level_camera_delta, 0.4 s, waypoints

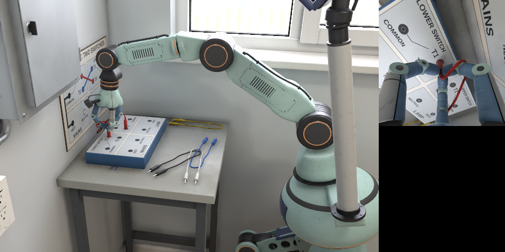R -274 593 1231, -10 99 -3, -41 -2 91, 6, tips 0 -12 132, 7 5 132, -10 7 133. Base. Camera 1465, 1 43 90, 100 -1 0

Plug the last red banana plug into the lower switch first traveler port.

R500498500500500500538t500476511i526515512m476512511
